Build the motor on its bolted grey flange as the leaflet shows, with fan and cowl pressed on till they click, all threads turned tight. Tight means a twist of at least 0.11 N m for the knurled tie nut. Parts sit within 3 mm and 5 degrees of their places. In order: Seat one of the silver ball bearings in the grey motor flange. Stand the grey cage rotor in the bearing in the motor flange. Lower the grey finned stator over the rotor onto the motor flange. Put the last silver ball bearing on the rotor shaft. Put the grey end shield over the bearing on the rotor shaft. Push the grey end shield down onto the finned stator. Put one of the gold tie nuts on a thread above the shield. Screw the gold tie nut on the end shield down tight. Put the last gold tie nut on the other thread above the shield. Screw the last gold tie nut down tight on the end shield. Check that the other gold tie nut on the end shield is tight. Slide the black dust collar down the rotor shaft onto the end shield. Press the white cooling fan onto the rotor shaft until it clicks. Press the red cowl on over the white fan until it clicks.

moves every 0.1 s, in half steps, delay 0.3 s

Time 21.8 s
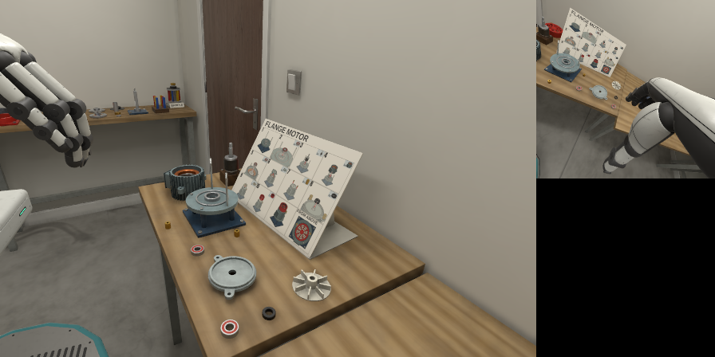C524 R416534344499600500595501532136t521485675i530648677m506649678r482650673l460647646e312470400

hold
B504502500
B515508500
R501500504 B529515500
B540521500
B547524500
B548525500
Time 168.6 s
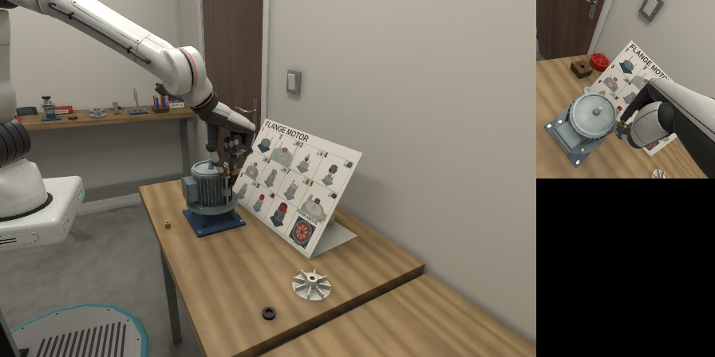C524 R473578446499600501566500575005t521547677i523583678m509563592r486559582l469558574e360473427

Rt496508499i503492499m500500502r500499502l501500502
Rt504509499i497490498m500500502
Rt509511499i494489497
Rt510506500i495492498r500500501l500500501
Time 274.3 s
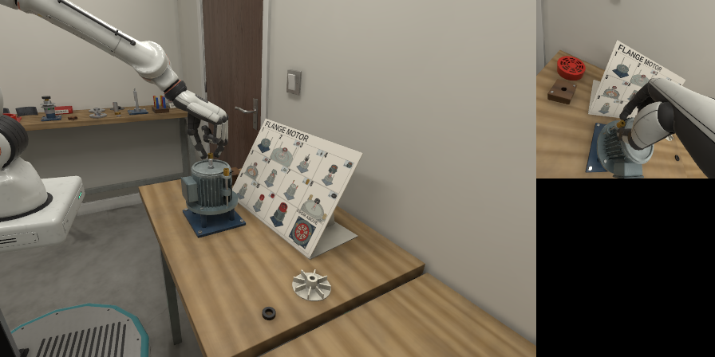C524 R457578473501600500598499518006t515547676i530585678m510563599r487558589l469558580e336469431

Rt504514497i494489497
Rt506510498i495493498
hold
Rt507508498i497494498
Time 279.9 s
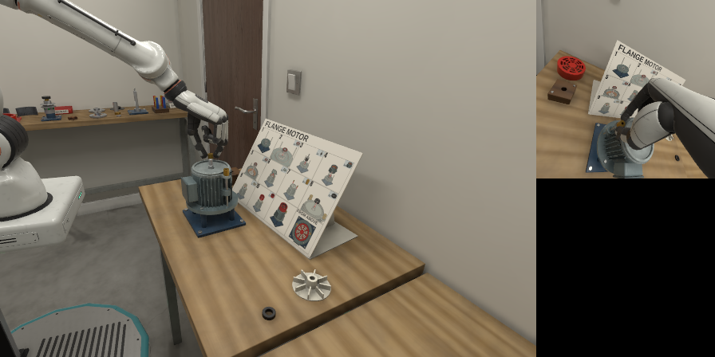C524 R457578473501600500598499518006t523546676i523585678m510563599r487558589l469558580e336469431

Rt494508499i506493499
Rt499511498i499491498
Rt504514497i495489497
Rt506511498i495492498
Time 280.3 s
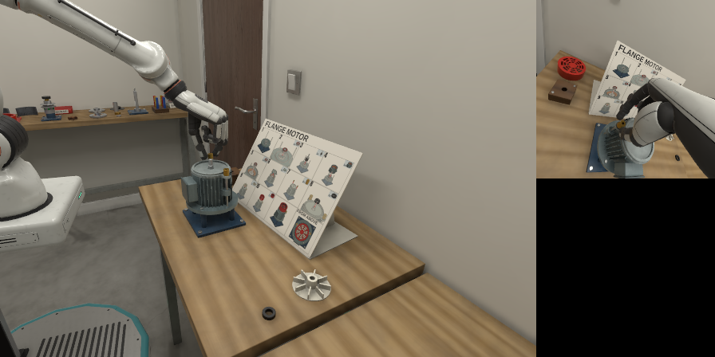C524 R457578473501600500598499518002t511549678i536580678m510563599r487558589l469558580e336469431

Ri496494498
Rt506508498i496494498
Rt507509497i496494497
Rt507509497i495494497
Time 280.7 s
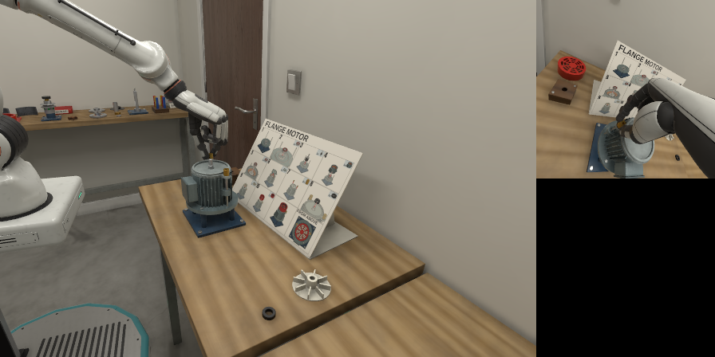C524 R457578473501600500598499518000t513553677i534576678m510563599r487558589l469558580e336469431

Rt508510496i495493496
Rt508510496i495492496
Rt508511496i496491496
Rt506512496i498490497
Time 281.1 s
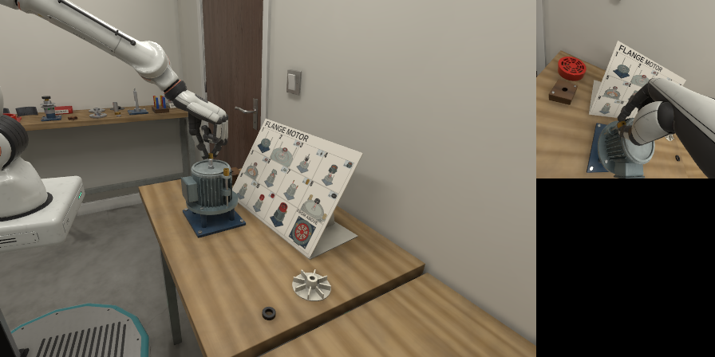C524 R457578473501600500598499518000t516551677i529579678m510563599r487558589l469558580e336469431

Rt501501499i498501500
Rt499498499i499503500
Rt498496500i499505500
Rt497497500i501504500
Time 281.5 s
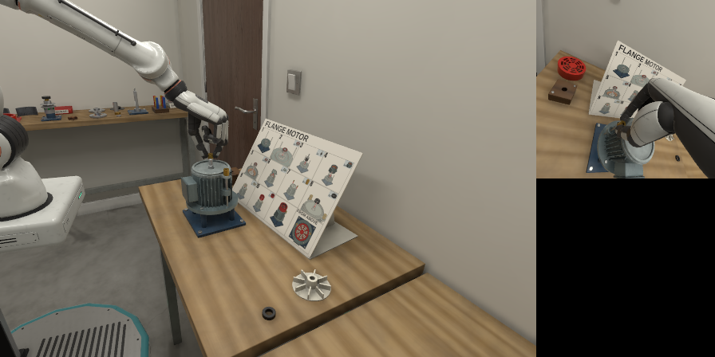C524 R457578473501600500598499518001t524550677i523582678m510563599r487558589l469558580e336469431

Rt492499500i506501500
Rt487503500i512497500
Rt486507500i513493500
Rt491508500i508493500
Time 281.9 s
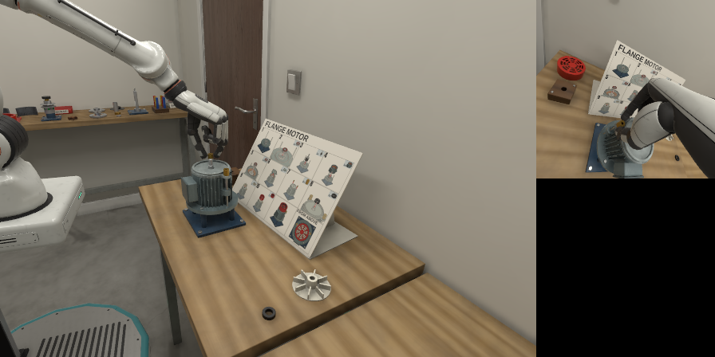C524 R457578473501600500598499518007t522546677i523586678m510563599r487558589l469558580e336469431

Rt497510499i501492499
Rt502513497i496490497
Rt505515497i495489497
Rt505509498i496493498
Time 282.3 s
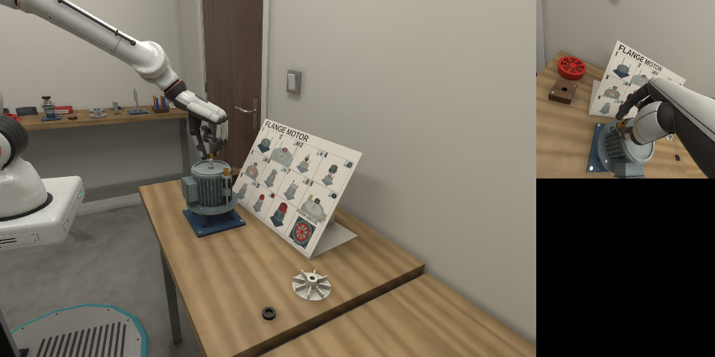C524 R457578473501600500598499518001t511549678i537579678m510563599r487558589l469558580e336469431

Rt505508498i496494498
Rt507508497i496494497
Ri495494497
Rt509509496i495493496
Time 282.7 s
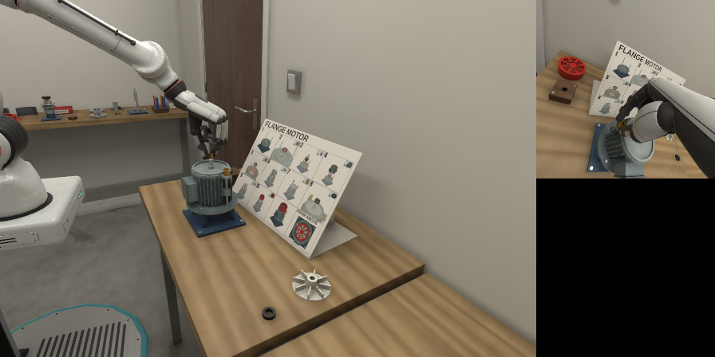C524 R457578473501600500598499518000t513553678i534576678m510563599r487558589l469558580e336469431

Ri495493496
Rt507511496i495491496
Rt507512496
Ri499490497
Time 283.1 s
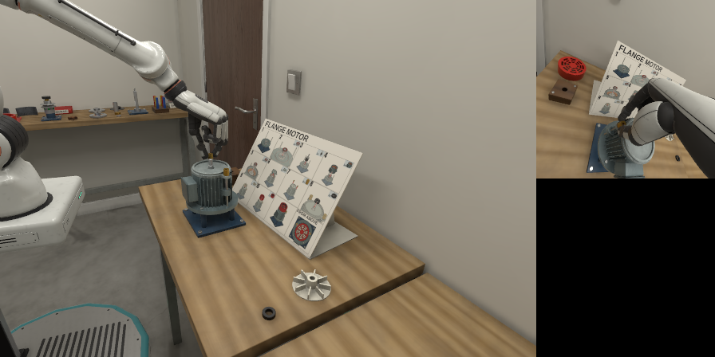C524 R457578473501600500598499518000t518550677i528580678m510563599r487558589l469558580e336469431

Rt500499499i499502500
Rt498496499i499505500
hold
Rt494498500i504503500
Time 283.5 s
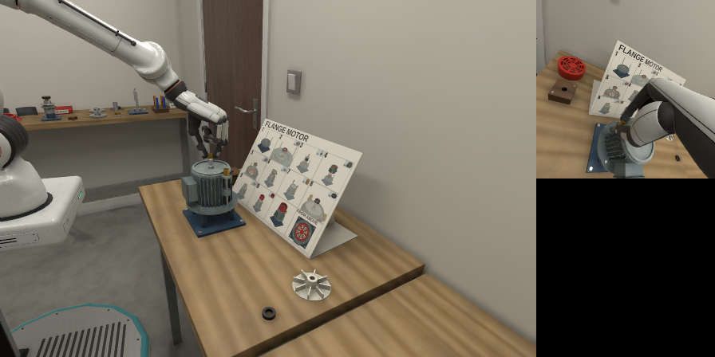C524 R457578473501600500598499518001t524550677i523581678m510563599r487558589l469558580e336469431

Rt489501500i510499500
Rt485506500i513495500
Rt487508500i511493500
Rt494509500i504492500
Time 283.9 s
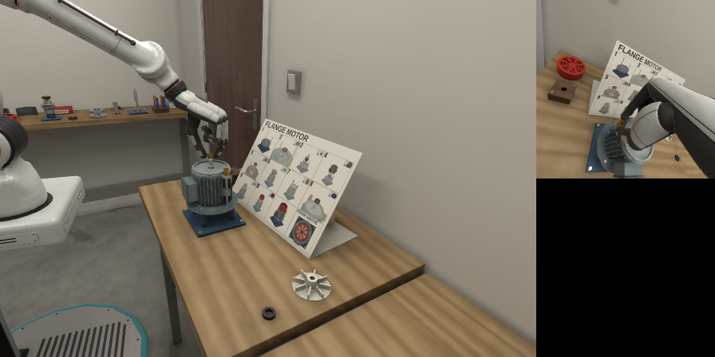C524 R457578473501600500598499518007t520546676i525586678m510563599r487558589l469558580e336469431

Rt500512498i498490498
Rt504514497i494489497
Rt506510498i495493498
hold
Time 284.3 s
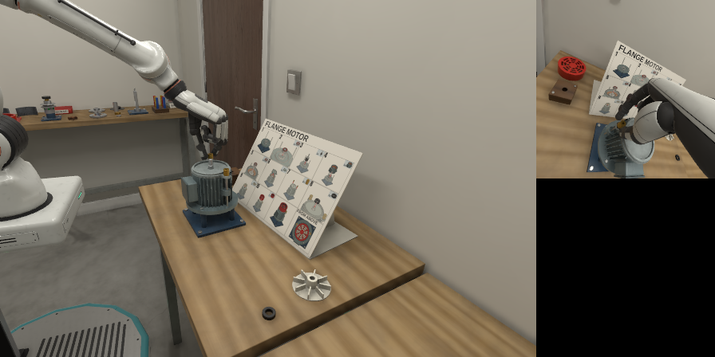C524 R457578473501600500598499517000t511550678i537578678m510563599r487558589l469558580e336469431

Rt507508498i497494498
Rt507509497i496494497
Rt508509496i495494496
Rt508510496i495493496
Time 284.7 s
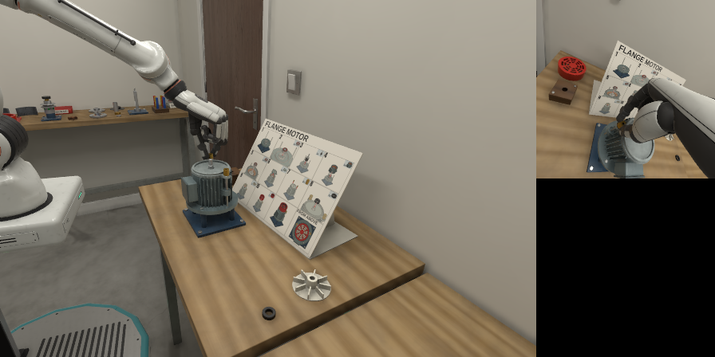C524 R457578473501600500598499518000t513553678i533576678m510563599r487558589l469558580e336469431

Rt508511496i495492497
Rt507512496i496491497
Rt505512496
Rt500500499i498501500
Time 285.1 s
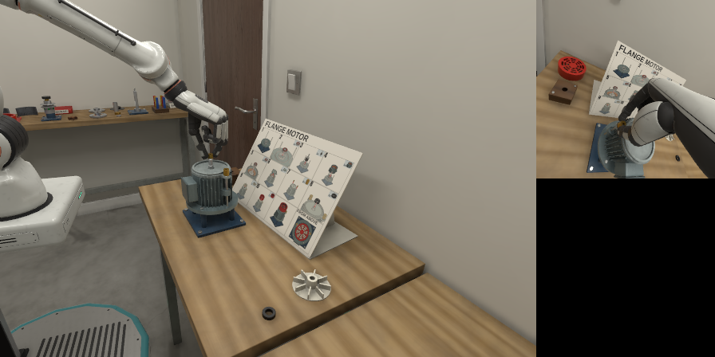C524 R457578473501600500598499518000t519550677i527580678m510563599r487558589l469558580e336469431

Rt499497499i499504500
Rt498496499i499505500
Rt496497499i502503499
Rt491500500i508501500
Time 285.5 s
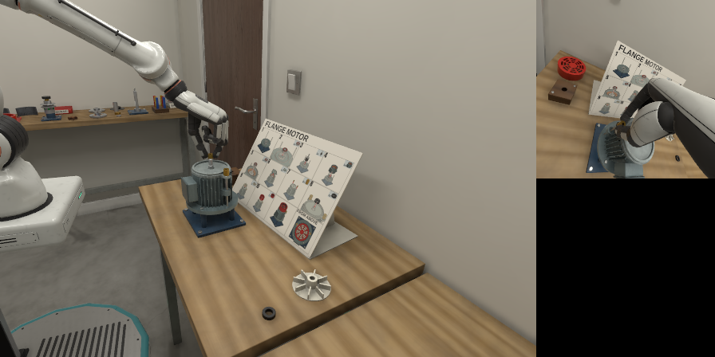C524 R457578473501600500598499518002t524549677i523582678m510563599r487558589l469558580e336469431

Rt486504500i512497500
Rt486508500i512493500
Rt492508500i506492500
Rt498511499i500491499
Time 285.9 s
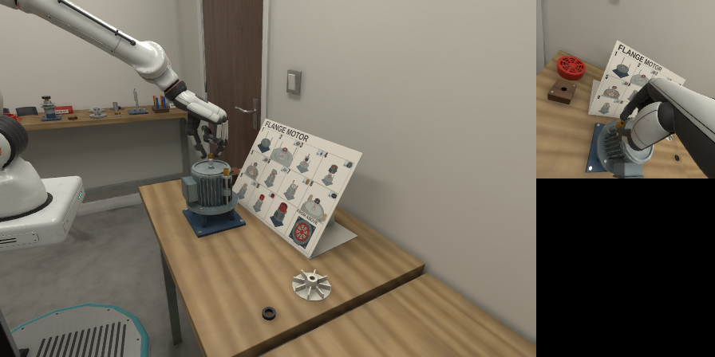C524 R457578473501600500598499518007t517546676i528586678m510563599r487558589l469558580e336469431

Rt503514497i496490497
Rt505514497i495490497
Rt505509498i496494498
Rt506508498i496494498
